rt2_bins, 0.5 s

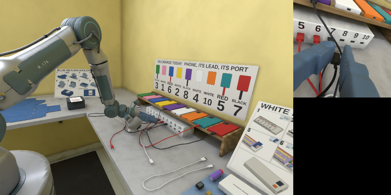R 566 393 70, 95 -1 -32, 2 -100 9, 14. Base. Camera 357 -332 426, 20 94 -28, 98 -20 4

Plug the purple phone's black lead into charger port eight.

0 159 108 138 128 127 160 234 128 128 128
